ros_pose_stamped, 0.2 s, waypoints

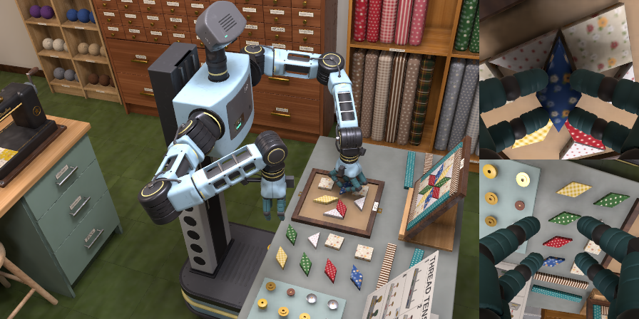R 350 -337 262, 0 0 -100, -27 96 0, 30, tips 19 -23 131, 19 23 131, -19 23 131, -19 -23 131. L 472 37 36, 0 0 -100, 92 -39 0, 14, tips 19 15 109, 19 -15 109, -19 -16 109, -19 15 109. Base. Camera 704 -1212 1250, -35 68 -64, 92 38 -10
right_pose: {position: {x: 0.3503, y: -0.3368, z: 0.2623}, orientation: {x: -0.134, y: 0.991, z: 0.002, w: 0.000}}
right_gripper: {position: 0.0297}
right_thumb: {thumb_x: 0.0186, thumb_y: -0.0233, thumb_z: 0.1315}
right_index: {index_x: 0.0186, index_y: 0.0226, index_z: 0.1310}
right_middle: {middle_x: -0.0186, middle_y: 0.0226, middle_z: 0.1310}
right_ring: {ring_x: -0.0186, ring_y: -0.0229, ring_z: 0.1310}
left_pose: {position: {x: 0.4724, y: 0.0369, z: 0.0359}, orientation: {x: 0.832, y: 0.554, z: 0.001, w: 0.001}}
left_gripper: {position: 0.0141}
left_thumb: {thumb_x: 0.0185, thumb_y: 0.0149, thumb_z: 0.1089}
left_index: {index_x: 0.0186, index_y: -0.0154, index_z: 0.1094}
left_middle: {middle_x: -0.0186, middle_y: -0.0159, middle_z: 0.1093}
left_ring: {ring_x: -0.0186, ring_y: 0.0154, ring_z: 0.1094}
base: {forward: 0.0000, left: 0.0000, turn_left: 0.000}

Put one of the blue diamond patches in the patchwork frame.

right_pose: {position: {x: 0.3503, y: -0.3367, z: 0.2622}, orientation: {x: -0.134, y: 0.991, z: 0.002, w: 0.000}}
right_gripper: {position: 0.0301}
right_thumb: {thumb_x: 0.0186, thumb_y: -0.0235, thumb_z: 0.1315}
right_index: {index_x: 0.0186, index_y: 0.0230, index_z: 0.1311}
right_middle: {middle_x: -0.0186, middle_y: 0.0230, middle_z: 0.1311}
right_ring: {ring_x: -0.0186, ring_y: -0.0233, ring_z: 0.1311}
left_pose: {position: {x: 0.4735, y: 0.0370, z: 0.0304}, orientation: {x: 0.832, y: 0.554, z: 0.001, w: 0.001}}
left_gripper: {position: 0.0000}
left_thumb: {thumb_x: 0.0185, thumb_y: 0.0112, thumb_z: 0.1067}
left_index: {index_x: 0.0186, index_y: -0.0078, index_z: 0.1050}
left_middle: {middle_x: -0.0186, middle_y: -0.0083, middle_z: 0.1049}
left_ring: {ring_x: -0.0186, ring_y: 0.0087, ring_z: 0.1048}
base: {forward: -0.0001, left: -0.0001, turn_left: 0.000}
